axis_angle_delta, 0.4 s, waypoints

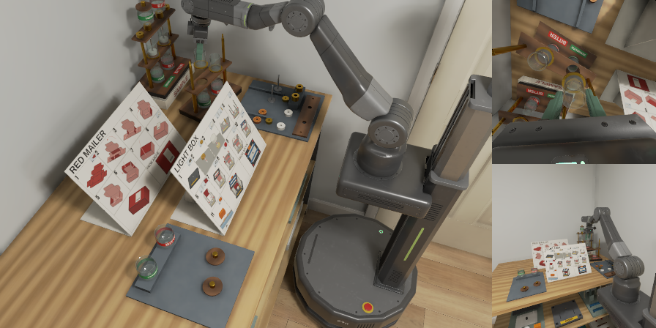R 761 -120 273, 13 6 -99, -38 93 1, 42. Base. Camera 162 1042 1165, 22 -61 -76, -94 -34 0

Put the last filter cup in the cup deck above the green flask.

position: 0.4 -0.3 -5.6; rotation: -0.82 -0.57 -0.03 0.2; gripper: 3.2
